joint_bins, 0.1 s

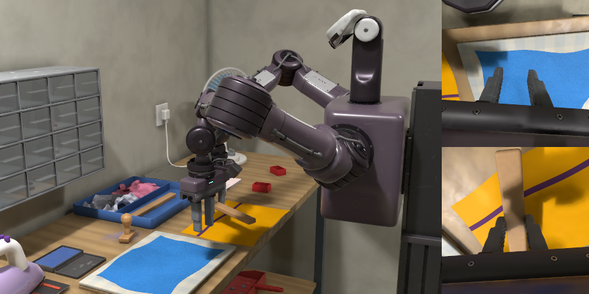R joints 120 16 -119 100 -65 25 23, 465 -44 887, 0 0 -100, -50 -87 0, 27. L joints 141 54 -128 128 -77 26 145, 379 230 939, -1 0 -100, 22 97 0, 34. Torso joints 623. Base. Camera -99 1254 1405, 38 -89 -24, -92 -39 -1

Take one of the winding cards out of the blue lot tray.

129 127 129 135 130 125 123 57 128 128 128 128 128 128 128 79 128 128 128 128
